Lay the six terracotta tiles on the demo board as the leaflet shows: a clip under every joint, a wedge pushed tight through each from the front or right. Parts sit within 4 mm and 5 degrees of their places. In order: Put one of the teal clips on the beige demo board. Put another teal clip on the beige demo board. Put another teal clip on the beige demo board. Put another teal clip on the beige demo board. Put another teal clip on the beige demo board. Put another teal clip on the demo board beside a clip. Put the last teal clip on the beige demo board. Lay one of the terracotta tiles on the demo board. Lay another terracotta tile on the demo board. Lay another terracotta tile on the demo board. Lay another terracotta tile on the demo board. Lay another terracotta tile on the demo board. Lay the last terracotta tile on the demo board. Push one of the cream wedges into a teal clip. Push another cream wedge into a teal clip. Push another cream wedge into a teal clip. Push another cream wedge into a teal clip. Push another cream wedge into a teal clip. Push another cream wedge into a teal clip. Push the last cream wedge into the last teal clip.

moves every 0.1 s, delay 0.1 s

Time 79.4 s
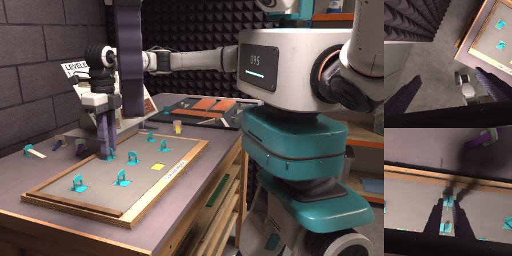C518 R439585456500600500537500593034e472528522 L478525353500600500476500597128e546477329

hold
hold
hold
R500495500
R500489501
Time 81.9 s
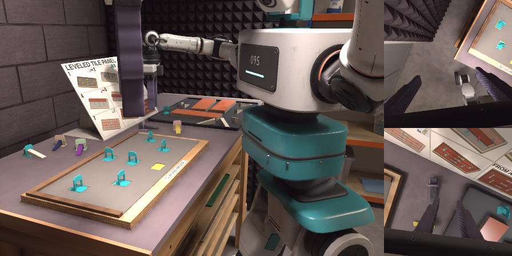C518 R461576559500600499508501600040e533520578 L478525353500600500476500597128e547477329

R512500556501495500500e520500503
R511500555501496500500e516500502
R511500553501496500500e513498501
R510501549501496500500e507500501
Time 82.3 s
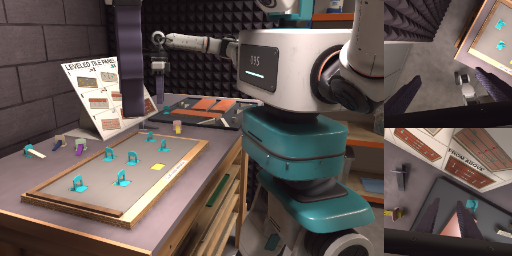C518 R466577581500600499502501600040e539520579 L478525353500600500476500597128e547477329

R508503539501496500500
R506506529
R503507517501499500500
R501505508
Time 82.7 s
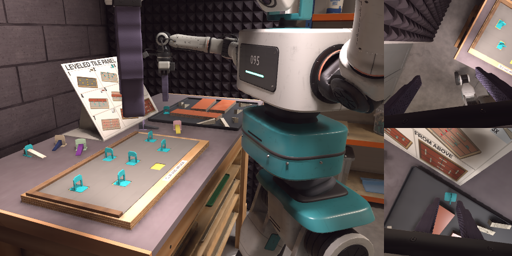C518 R469579597500600500497500600040e541520579 L478525353500600500476500597128e547477329

R500503503
hold
hold
hold
R500502499500500500484
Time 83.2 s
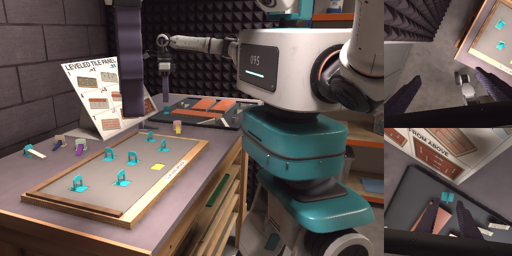C518 R469579598500600500497500600040e541520579 L478525353500600500476500597128e547477329

R500505499
R500510499
R500514500
R500515500
